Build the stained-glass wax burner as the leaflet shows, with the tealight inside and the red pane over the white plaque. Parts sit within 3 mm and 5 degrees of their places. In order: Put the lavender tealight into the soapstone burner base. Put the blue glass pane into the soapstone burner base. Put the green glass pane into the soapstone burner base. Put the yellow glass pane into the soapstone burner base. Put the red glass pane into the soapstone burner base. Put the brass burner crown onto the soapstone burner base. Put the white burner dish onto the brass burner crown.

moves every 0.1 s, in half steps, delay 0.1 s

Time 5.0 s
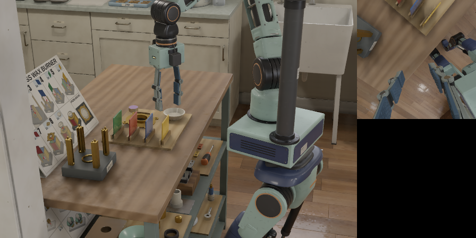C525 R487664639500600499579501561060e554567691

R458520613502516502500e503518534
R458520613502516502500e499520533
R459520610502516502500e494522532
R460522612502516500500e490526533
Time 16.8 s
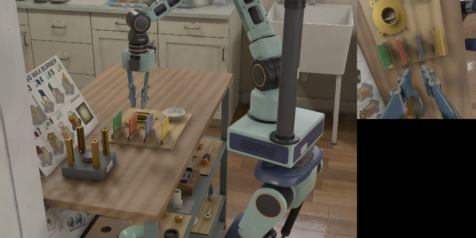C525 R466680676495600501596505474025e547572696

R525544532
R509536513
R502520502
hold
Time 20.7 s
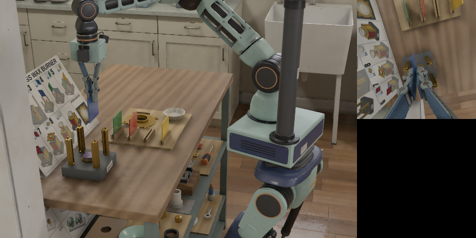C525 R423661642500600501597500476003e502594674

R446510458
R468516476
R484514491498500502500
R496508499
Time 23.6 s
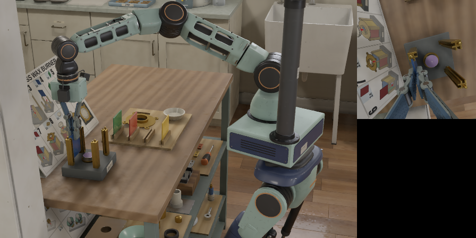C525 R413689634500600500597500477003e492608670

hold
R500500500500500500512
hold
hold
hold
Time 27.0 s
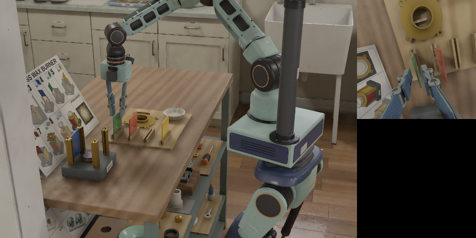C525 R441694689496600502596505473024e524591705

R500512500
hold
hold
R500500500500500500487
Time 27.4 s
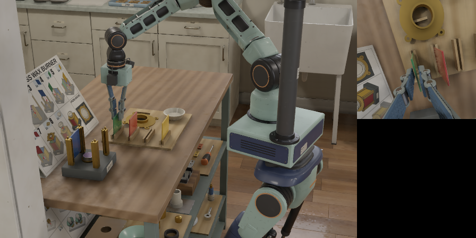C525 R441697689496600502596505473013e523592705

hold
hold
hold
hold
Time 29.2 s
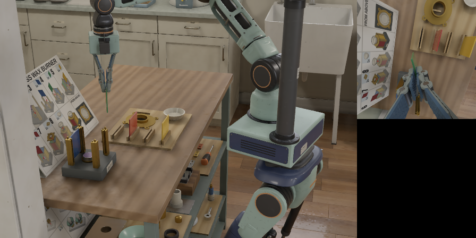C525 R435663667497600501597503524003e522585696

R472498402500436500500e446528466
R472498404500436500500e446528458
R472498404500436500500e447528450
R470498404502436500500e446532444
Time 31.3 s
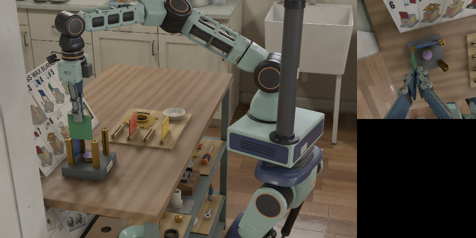C525 R421667620499600501524500597003e495603669

R500512500
R500510500
hold
hold
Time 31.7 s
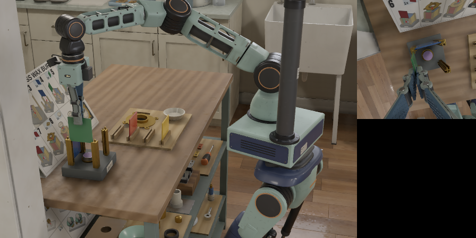C525 R421669619499600501524500597003e494604669

hold
R500518500
R500540500
R500556500
R500562500e490524512
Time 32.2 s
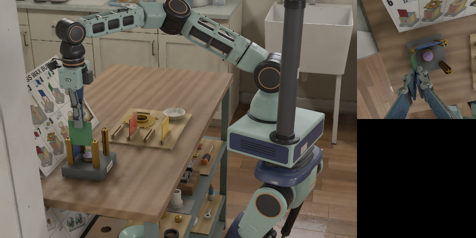C525 R421674619499600501524500597003e494605670

R500558502e490524512
R500548502e492520510
R500534500
R500524500
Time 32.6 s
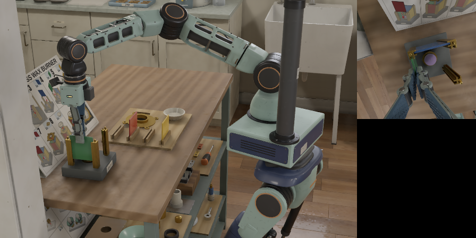C525 R421686620499600500524500597003e492610672

hold
R500502500
hold
hold
R500500500500500500512
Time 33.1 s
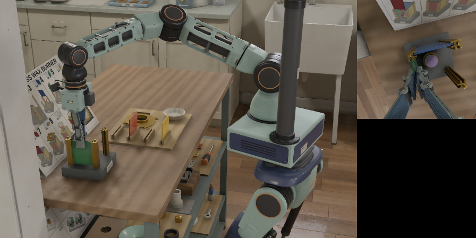C525 R421689620499600500524500597003e492611673

hold
hold
hold
hold
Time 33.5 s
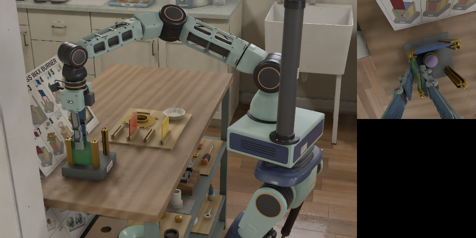C525 R421689620499600500524500597018e492611673

hold
hold
R500476500
R502450502500502500500
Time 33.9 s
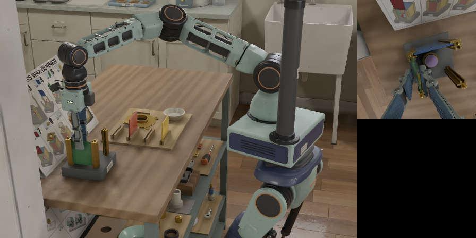C525 R421689620499600500524500597018e492611673

R515432513500510500500
R532430528500522500506e532454528
R555452550500540500500e551448557
R575480566500554500500e568442574
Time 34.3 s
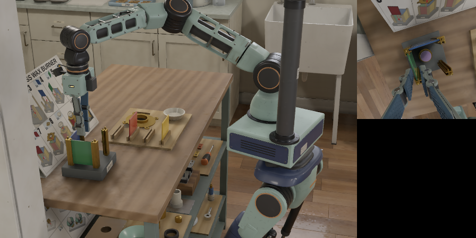C525 R424676623499600500532500595019e496603675

R585498574500560500500e580438573
R589502576498562500500e589438563
R589504578498562500500e595442554
R589504578498562500500e598444541
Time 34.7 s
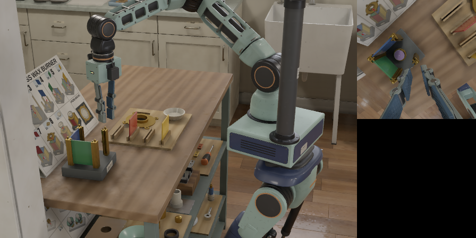C525 R442674638497600501569502572024e513589690

R587504576498562498500e599446527
R587504574498562498500e600448512
R587504576500562498500e604448501
R587506576500562500500e602452491
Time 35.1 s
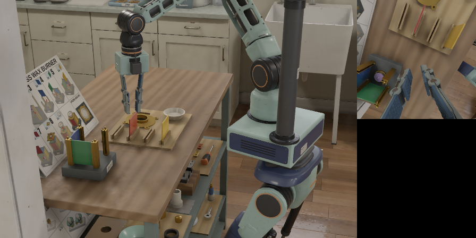C525 R461675655496600500594504533024e537577697

R585512576498560500500e598458482
R580520571498556498500e585468476
R563538557500546498500e550482484
R538554535500528500500e509498496
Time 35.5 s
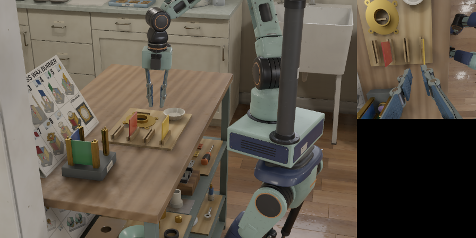C525 R480677672495600501599505487024e559567693

R516550519502514500500e489504504
R506536507e481506508
R500518500e487504505
R500506500e496502501
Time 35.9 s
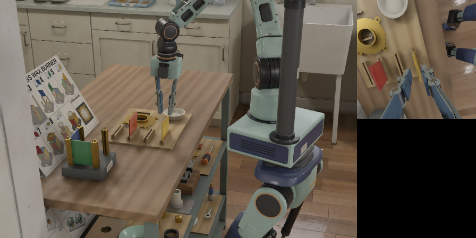C525 R485688677495600502596505474024e558568694

R500500500500500500500e500500498
Re500500498
hold
R500502500
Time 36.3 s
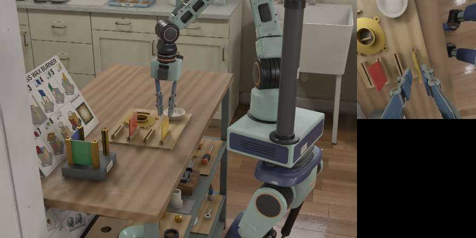C525 R485688677495600502596505474024e558568694

R500512500
R500524500
R500530498498500498500
R500530498498502498489
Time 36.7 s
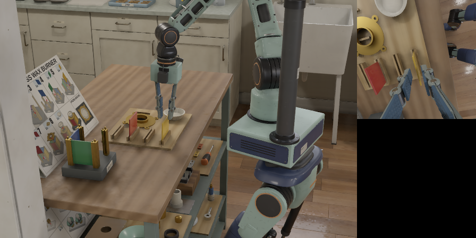C525 R485692677496600502596505474024e556568695

R498526500
R500520500
R500510500
R500502500
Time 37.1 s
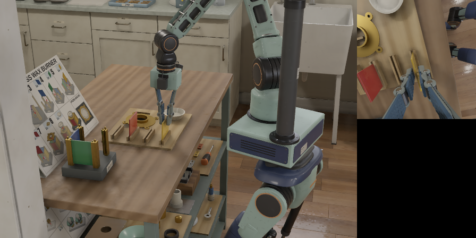C525 R485697677496600501596504473013e552571697

hold
R500500500500500500487
hold
hold
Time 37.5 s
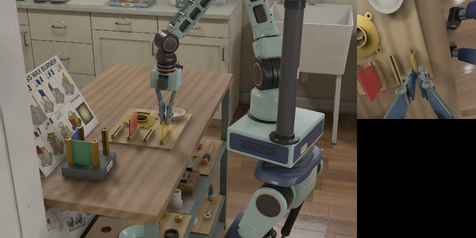C525 R485697677496600501596504473004e552571697

hold
hold
hold
R500476500
R500446500e536484485
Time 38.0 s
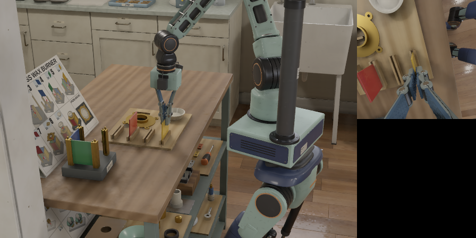C525 R484697677496600501596504473003e552571697

R500414500e552476477
R496394499500496500500e555476470
R482386491502486500500e539484482
R465394479502472498500
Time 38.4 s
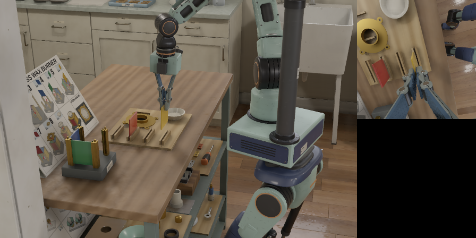C525 R484680677495600501596505474003e562566691

R444426467499456496500
R426460456499442496500
R417484452500436498500e410540537
R418496449500436500500e406548532
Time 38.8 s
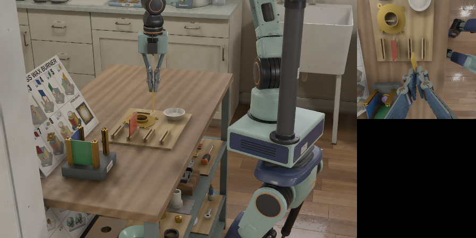C525 R473663670497600500600503505003e556568694

R418498449500436502500e404550522
R419496451500436502500e406548509
R419496451500436500500e406550499
R419498451500436500500e407552486
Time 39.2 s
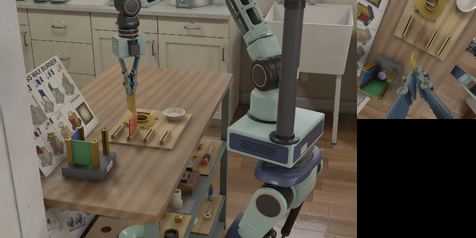C525 R455662659498600500586502551003e534579698

R419498451500436500500e411554475
R421498453500438502500e417552466
R428498456500442502500e426548460
R437500462500450502500e438540458
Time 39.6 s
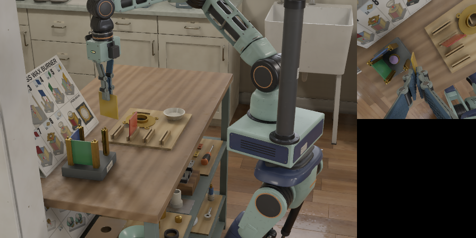C525 R435662647500600499547501588003e510594691

R456508472500464502500e459530468
R472516483500478502500e476522482
R489514494500490502500
R496508499
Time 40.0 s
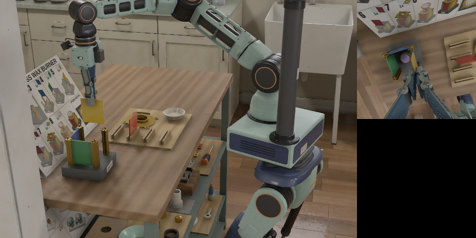C525 R427664641500600500525500597003e503599686

hold
hold
R502500500
hold
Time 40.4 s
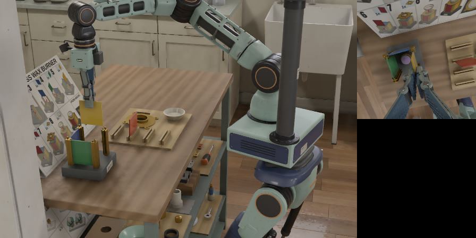C525 R426665641500600500524500597003e503599686

hold
R500502500
R498508500
R498510500
R500510500
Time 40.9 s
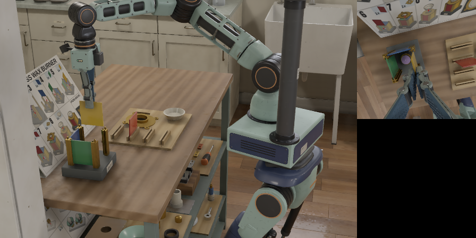C525 R427666641500600500524500597003e503599686

R500510500
R500510500
R500510500
R500510500
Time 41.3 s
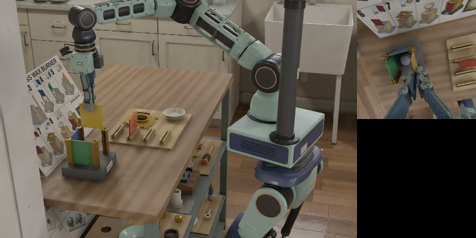C525 R426668641500600500524500597003e503600686

R500506500
hold
hold
R500518500
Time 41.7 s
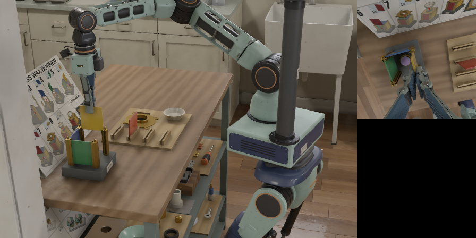C525 R426670641500600500524500597003e503600687

R500540500
R500558500e492522512
R500562500e491526514
R500556500e492522510
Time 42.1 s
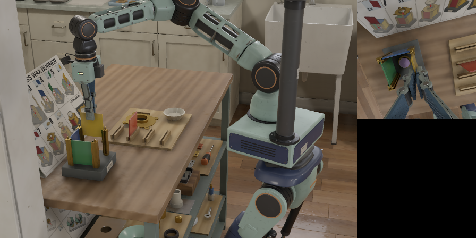C525 R426677641500600500524500597003e502603688

R500548500e493518507
R500536500e495514505
R500524500e497508505
Re498504502
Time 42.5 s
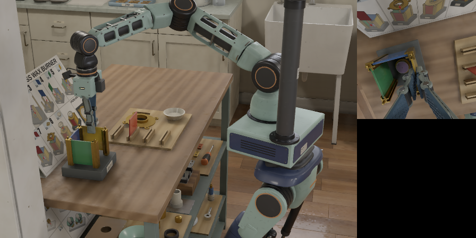C525 R426688641500600500524500597003e500607690

R500502502
hold
hold
R500502500502500500512
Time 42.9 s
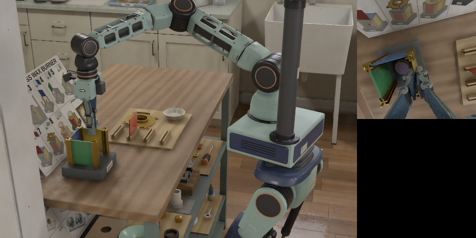C525 R426689641500600500524500597003e500608690

hold
hold
hold
hold
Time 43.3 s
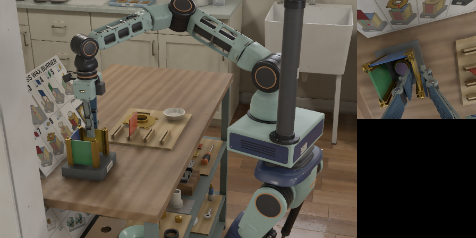C525 R426690641500600501524499597018e499608690

hold
R500476500
R502450502500502500500
R508440509500510502500
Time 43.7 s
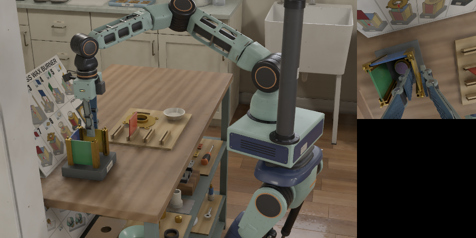C525 R426688641500600501524499597018e500607689

R514444520500520500506e525472511
R523464534498536500500e532474524
R532488546498550500500e542470534
R538500555500558500500e548468535
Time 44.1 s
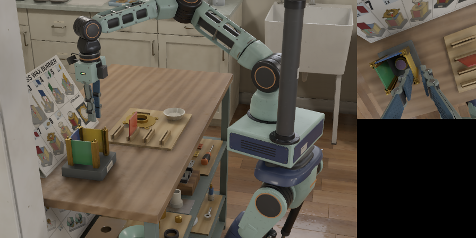C525 R429677646499600500539500592024e505600692

R540502557500560500500e552468532
R540504557498560502500e553468530
R540504557498562500500e554466526
R541504559498562500500e553466520
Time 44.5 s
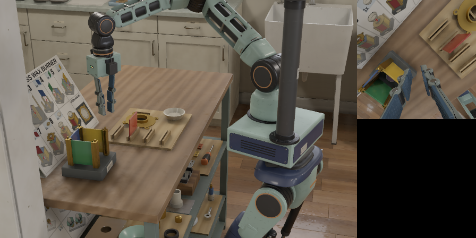C525 R439677660497600500579502561024e520591700

R540504557498562500500e554468515
R542504557498562500500e553470510
R540504557500562500500e550470506
R538506555500560500500e546472503
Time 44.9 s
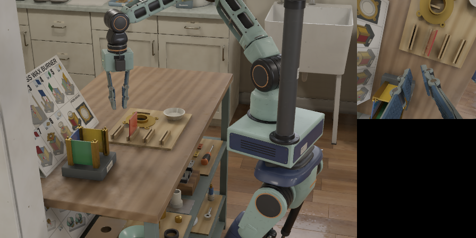C525 R448678673496600500598504517024e532584703

R537512552500556500500e541474500
R529528543500544500500
R519544533500534500500
R510544518500520500500
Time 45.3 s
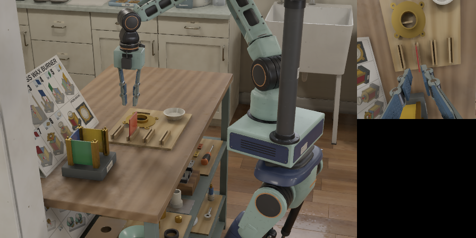C525 R455681682496600501598505482024e538580703

R503534505
R500518500
hold
hold
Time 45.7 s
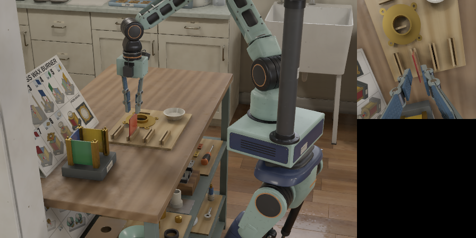C525 R456689685496600501596504473024e536581704

hold
R500512500
R500524500500502500500
R498528500e492514510
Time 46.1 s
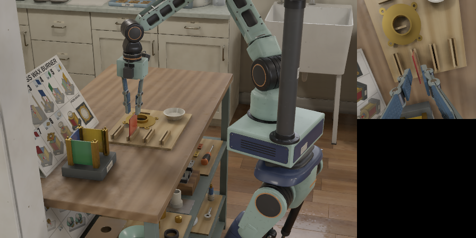C525 R456690685496600501596505473024e536582704

R500526500500500500489
R500524500
R500520500
R498510498
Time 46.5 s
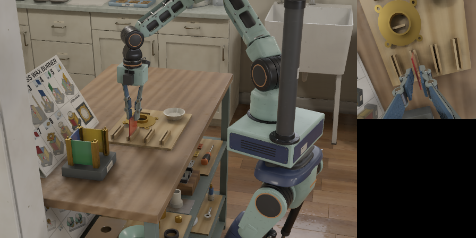C525 R456696685496600501596504473013e534584705

hold
R500500502
R500500502500500500487
hold
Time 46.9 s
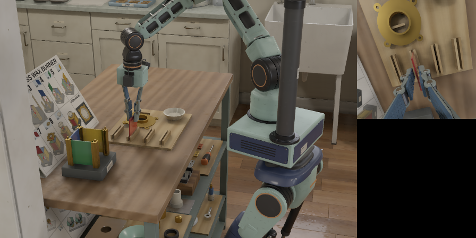C525 R456697685496600501596505473013e533585705

hold
hold
hold
hold
